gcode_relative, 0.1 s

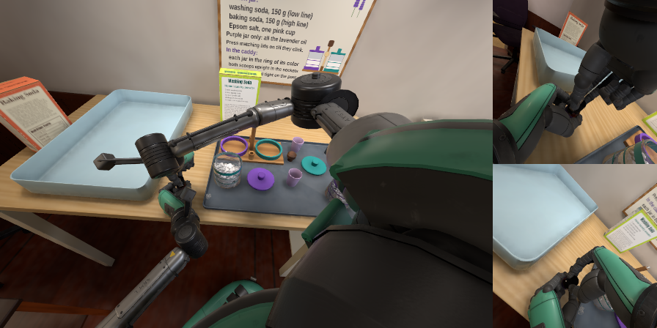R 463 -141 74, 0 0 -100, 84 -54 0, 10, tips 8 28 124, 23 49 124, 10 58 126, -10 43 56, -22 41 51. L 468 -154 30, 59 -70 -40, -76 -64 1, 0, tips 17 -37 122, 18 -52 122, 6 -46 60, -10 -43 55, -22 -42 51. Base. Head -42 42. Camera 115 -56 494, 46 -50 -73, -66 -74 8

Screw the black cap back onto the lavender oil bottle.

T1 G91 G1 X-0.4 Y3.8 Z0.0 A0.3 B-0.4 C18.8 S0.1
T1 M100 (middle) 0.0 -0.8 -1.1
T2 G91 G1 X-0.8 Y-2.4 Z3.8 A0.2 B-0.1 C-0.5 S0.0
